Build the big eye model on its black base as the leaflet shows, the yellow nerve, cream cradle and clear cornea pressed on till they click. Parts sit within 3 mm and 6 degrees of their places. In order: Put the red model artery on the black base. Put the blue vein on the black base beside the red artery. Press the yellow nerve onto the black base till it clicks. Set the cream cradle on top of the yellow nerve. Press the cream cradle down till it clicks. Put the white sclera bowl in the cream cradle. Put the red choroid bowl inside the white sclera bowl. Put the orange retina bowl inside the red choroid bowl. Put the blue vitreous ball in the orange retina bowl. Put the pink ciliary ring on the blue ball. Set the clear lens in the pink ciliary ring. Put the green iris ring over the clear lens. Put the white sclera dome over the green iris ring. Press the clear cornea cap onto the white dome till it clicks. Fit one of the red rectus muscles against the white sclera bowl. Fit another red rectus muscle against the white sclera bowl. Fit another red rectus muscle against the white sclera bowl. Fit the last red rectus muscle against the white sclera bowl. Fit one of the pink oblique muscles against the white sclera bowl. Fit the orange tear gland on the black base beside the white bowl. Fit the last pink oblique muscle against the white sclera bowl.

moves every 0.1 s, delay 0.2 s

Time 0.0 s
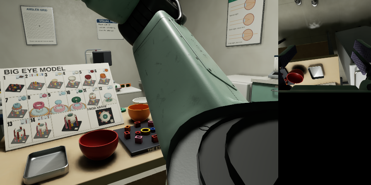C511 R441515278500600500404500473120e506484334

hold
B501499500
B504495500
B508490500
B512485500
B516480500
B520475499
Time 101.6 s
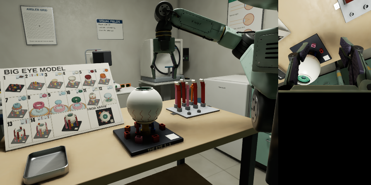C511 R530519442499600498600501495070e611495424

R532503561502498500500
R529504559502498500500
R524505552502498500500
R517506541
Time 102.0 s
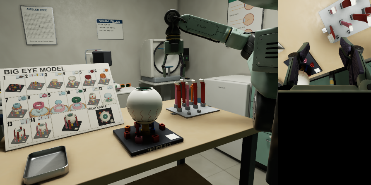C511 R543520463500600499600500497070e614497423

R510506530501499499500
R506507523
R506510526501499500500
R507515533
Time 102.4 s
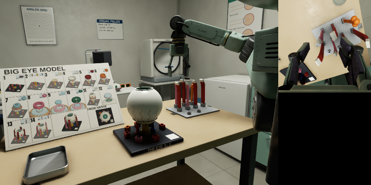C511 R550522479500600499600500499070e612498425

R509523541
R508529543
R508528536501501500500
R506523525501502500500
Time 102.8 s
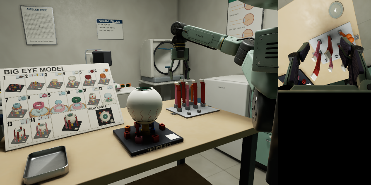C511 R554530492500600499600500500070e607503428

R506519517
R507520514501502500500
R511529515501504500500
R514536516501505500500
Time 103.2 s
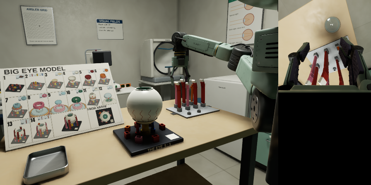C511 R558539502500600500600500498070e604507430

R513533513500505500500
R510524509
R505513504500502499500
hold
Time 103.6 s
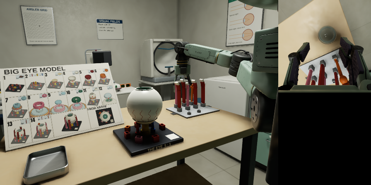C511 R564553508500600500600500492070e606513432

R499500500501500500500
hold
hold
R501512501
